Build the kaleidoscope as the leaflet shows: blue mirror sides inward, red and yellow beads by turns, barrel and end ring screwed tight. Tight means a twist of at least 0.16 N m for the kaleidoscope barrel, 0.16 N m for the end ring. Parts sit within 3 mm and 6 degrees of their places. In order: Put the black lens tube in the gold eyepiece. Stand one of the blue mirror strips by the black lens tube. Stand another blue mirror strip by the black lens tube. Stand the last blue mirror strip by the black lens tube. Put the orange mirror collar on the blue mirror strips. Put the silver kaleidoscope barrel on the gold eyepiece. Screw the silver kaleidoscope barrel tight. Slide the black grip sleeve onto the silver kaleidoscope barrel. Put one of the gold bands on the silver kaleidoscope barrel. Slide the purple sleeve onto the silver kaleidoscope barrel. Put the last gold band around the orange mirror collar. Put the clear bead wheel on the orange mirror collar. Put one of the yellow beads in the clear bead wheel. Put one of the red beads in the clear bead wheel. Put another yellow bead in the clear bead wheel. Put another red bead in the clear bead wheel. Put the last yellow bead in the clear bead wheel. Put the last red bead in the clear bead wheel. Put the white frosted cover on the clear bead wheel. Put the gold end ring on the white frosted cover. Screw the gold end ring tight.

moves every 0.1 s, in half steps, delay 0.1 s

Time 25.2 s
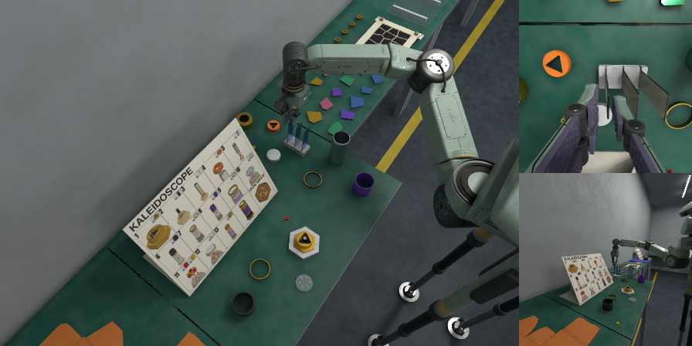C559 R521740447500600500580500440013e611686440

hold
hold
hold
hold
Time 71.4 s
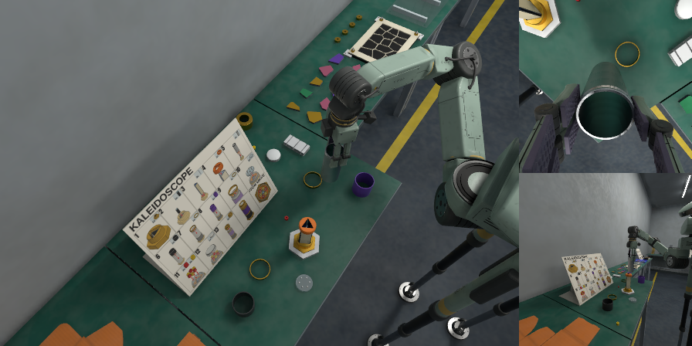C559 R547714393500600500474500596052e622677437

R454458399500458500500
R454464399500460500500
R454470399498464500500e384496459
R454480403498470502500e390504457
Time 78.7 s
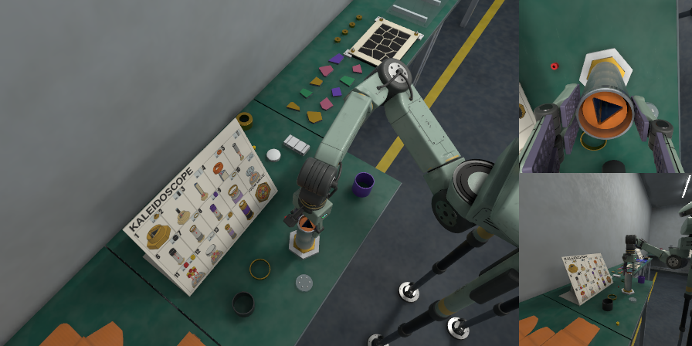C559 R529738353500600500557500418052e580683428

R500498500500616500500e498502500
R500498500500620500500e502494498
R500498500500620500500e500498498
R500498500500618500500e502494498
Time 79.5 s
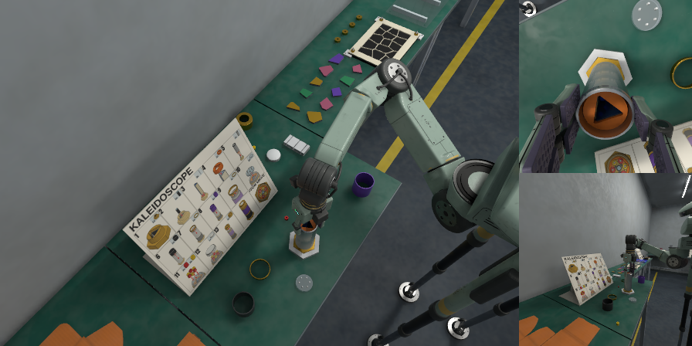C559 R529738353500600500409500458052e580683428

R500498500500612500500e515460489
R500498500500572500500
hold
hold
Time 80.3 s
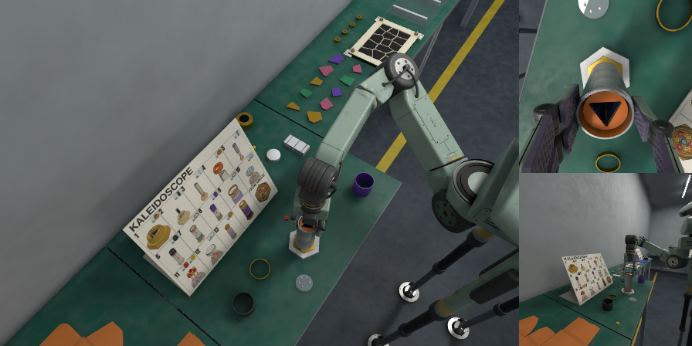C559 R529738353500600500402500521056e582677427

hold
R500502500500474500500
R500500500500430500500
R500500500500396500500
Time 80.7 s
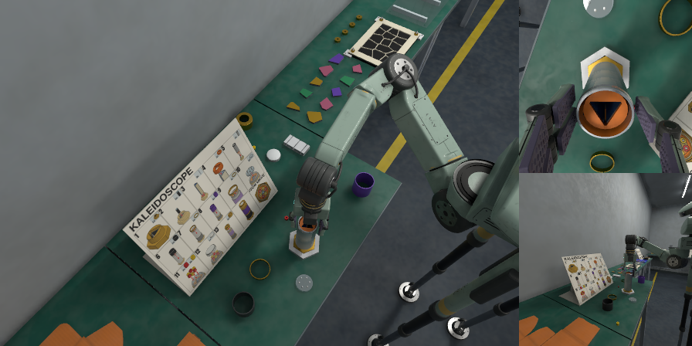C559 R529738353500600500400500507062e582678427

R500500500500386500500e477552508
R500500500500384500500
R500502500500386500500
R500502500500384502500
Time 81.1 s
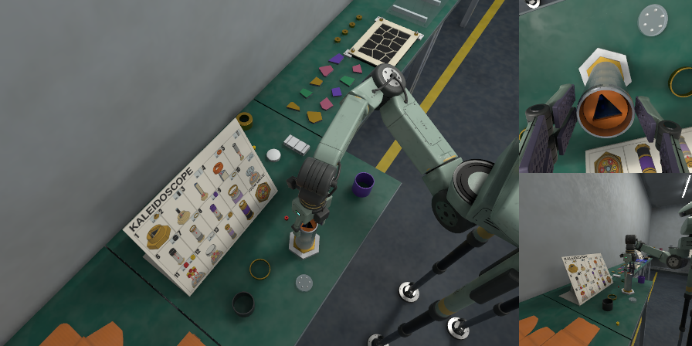C559 R529738353500600499427500432062e578688429

R502500500500384500500e494514500
R500500500502388500500e496502498
R500500500500386500500e502494500
R500500500500388500500e500500500
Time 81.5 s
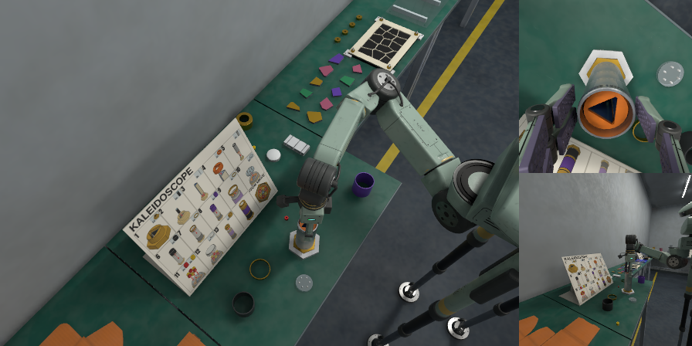C559 R529738353500600500504500400062e576693429

R500500500500386500500e502494500
R500500498500386500500e500502502
R500500500500386500500e502496500
R500500500500386500500e500502500
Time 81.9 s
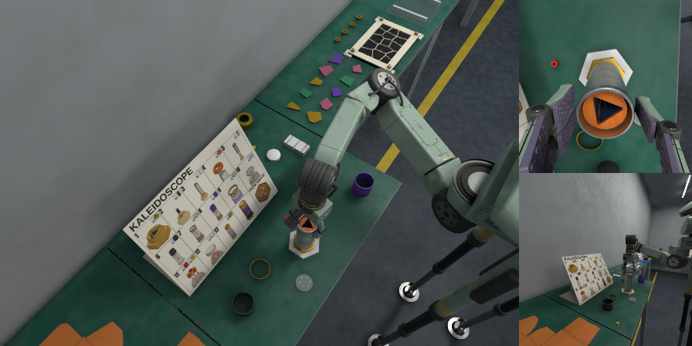C559 R529738353500600500577500436062e576692429

R500500502500386500500e504496502
R500500500500386500500
R500500500500384500500e500498500
R500500500500384500500e500502500
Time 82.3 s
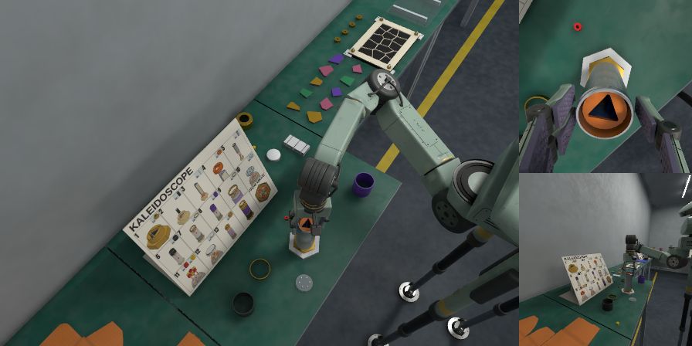C559 R529738353500600500599500516062e576693429

R500498502500386500500e504492500
R500500500500386500500e498504500
R498500500500384500500e502492500
R500500500500384500500e498502498
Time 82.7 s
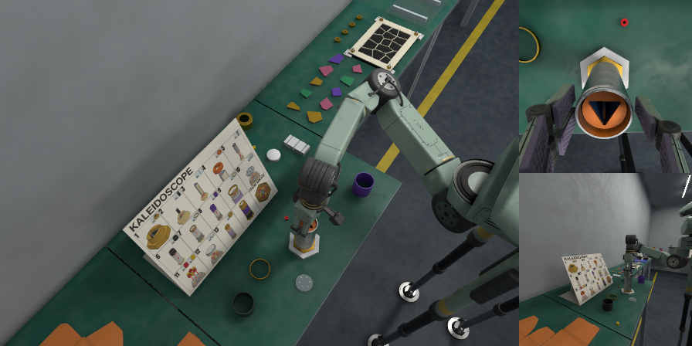C559 R529738353500600500554500584062e576693429

R500500500500384500500e504492500
R500500500500386500500
R500500500500384500500e490524501
R500500500500404500500
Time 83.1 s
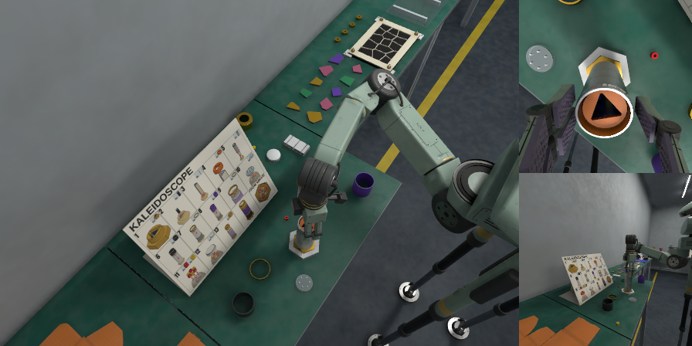C559 R529738353500600500461500592062e575695429

R500500500500434500500
R500500500500462500483
R498500500500486500500
hold
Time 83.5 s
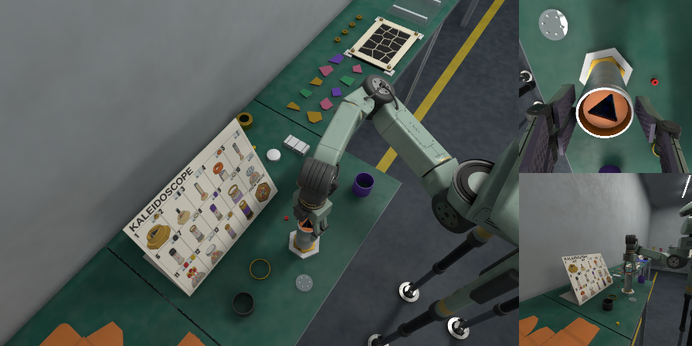C559 R529738353500600500434501575060e574698429

R500500500
hold
hold
hold
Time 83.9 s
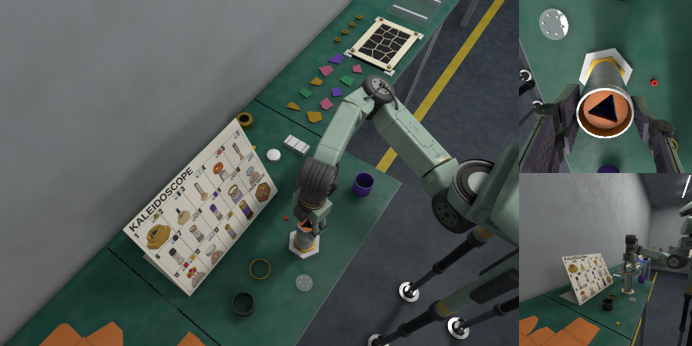C559 R529738353500600500434500575052e574698429

hold
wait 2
R500502500500548500500
R500502500500596500500
R500502500500616500500
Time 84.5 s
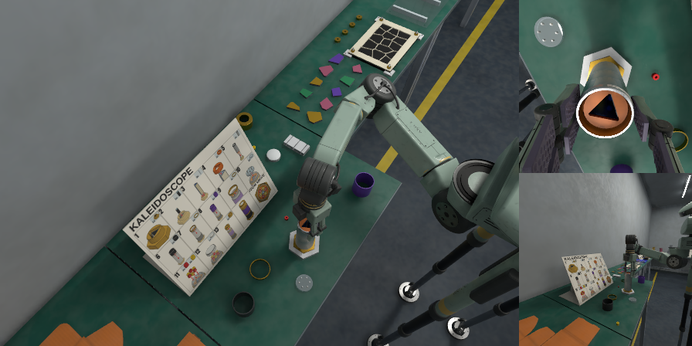C559 R529738353500600500453500588052e574697429

R500502502500618500500
R500502502500618500500
R500502500500618500500e521446492
R500502500502618500500e512468495
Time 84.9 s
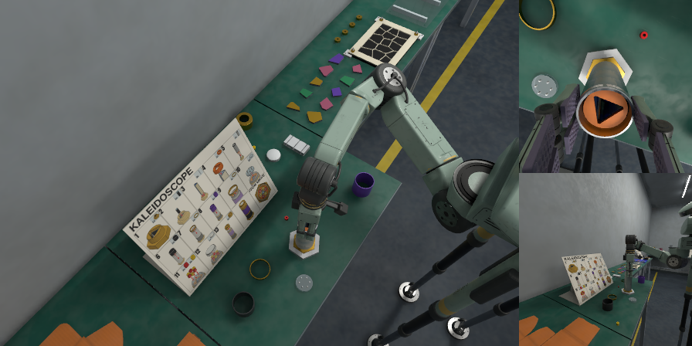C559 R529738353500600499536501593052e578688429

R500502500502616500500e506484498
R500500502500614500500e502498500
R500500502500616500500e504494500
R500500500500616500500e498504500
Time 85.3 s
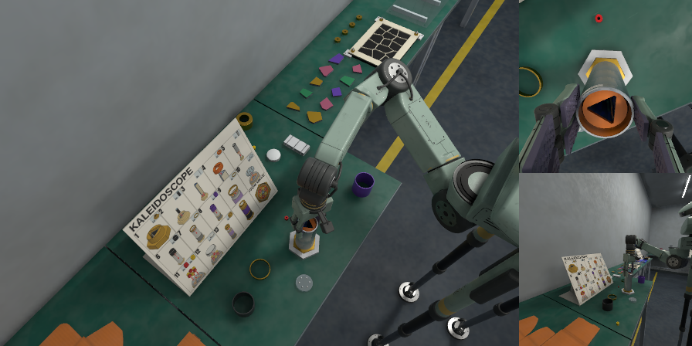C559 R529738353500600500594500534052e580683428

R500502500500620500500e498502500
R500502500500618500500e498502500
R500500500500618500500e502494498
R500500500500618500500e500498498
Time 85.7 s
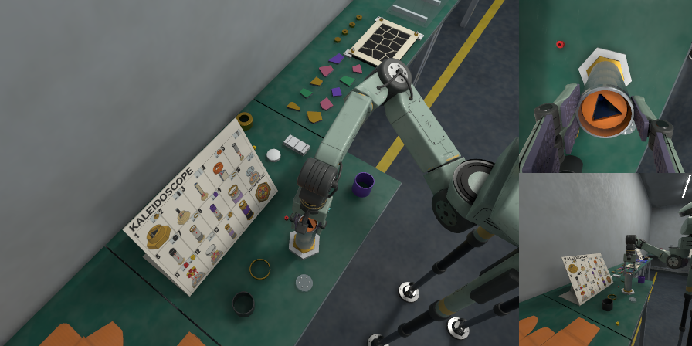C559 R529738353500600500586500450052e580683428

R500500500500616500500e498506502
R500500500500616500500e498502500
R500500500500618500500e496506500
R500500500500616500500e502494498
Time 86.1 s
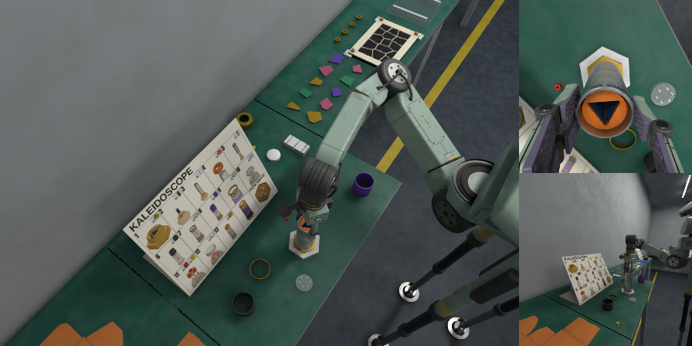C559 R529738353500600500518500402052e580683428

R500500500500618500500e500498498
R500500500500616500500e502496500
R500500500500614500500e498502500
R500500500500616500500e502494500
